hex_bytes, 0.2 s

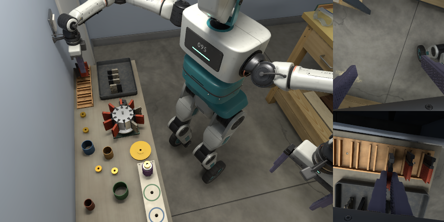R -385 848 878, 0 100 0, -23 0 97, 8. L 399 685 244, 0 100 0, -62 0 79, 128. Base. Camera 1812, 3 80 60, 100 -4 0

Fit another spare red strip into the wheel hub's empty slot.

72B75D5CB8058078A7FFF800800800800800800000800800800
